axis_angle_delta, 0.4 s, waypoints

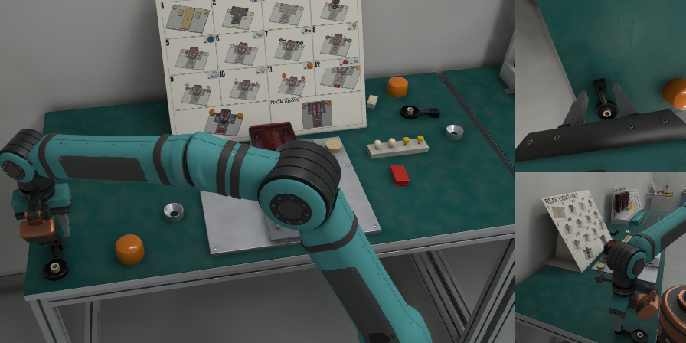R 486 719 50, 0 0 -100, -3 -100 0, 46. Base. Camera -447 483 1035, 71 -17 -68, -23 -97 1

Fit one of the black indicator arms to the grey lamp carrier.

position: -0.1 0.1 -2.9; rotation: 0.11 -0.01 0.99 0.3
base: 0.0 0.0 0.0
